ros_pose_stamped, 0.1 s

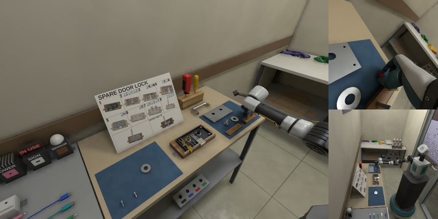R 438 -673 818, 0 0 -100, 23 -97 0, 2, tips 15 35 124, 16 59 125, 6 44 68, -10 40 60, -21 39 55. Base. Camera 326 239 1452, 51 -60 -61, -77 -63 -3
pose: {position: {x: 0.4384, y: -0.6730, z: 0.8178}, orientation: {x: -0.993, y: -0.115, z: 0.002, w: 0.000}}
gripper: {position: 0.0018}
thumb: {thumb_x: 0.0152, thumb_y: 0.0347, thumb_z: 0.1244}
index: {index_x: 0.0156, index_y: 0.0593, index_z: 0.1254}
middle: {middle_x: 0.0063, middle_y: 0.0438, middle_z: 0.0685}
ring: {ring_x: -0.0098, ring_y: 0.0401, ring_z: 0.0604}
little: {little_x: -0.0210, little_y: 0.0393, little_z: 0.0547}
base: {forward: 0.0000, left: 0.0000, turn_left: 0.000}

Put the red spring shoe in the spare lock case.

pose: {position: {x: 0.4389, y: -0.6729, z: 0.8230}, orientation: {x: -0.993, y: -0.115, z: 0.002, w: 0.000}}
gripper: {position: 0.0000}
thumb: {thumb_x: 0.0161, thumb_y: 0.0432, thumb_z: 0.1221}
index: {index_x: 0.0168, index_y: 0.0515, index_z: 0.1230}
middle: {middle_x: 0.0063, middle_y: 0.0438, middle_z: 0.0659}
ring: {ring_x: -0.0098, ring_y: 0.0406, ring_z: 0.0577}
little: {little_x: -0.0209, little_y: 0.0398, little_z: 0.0529}
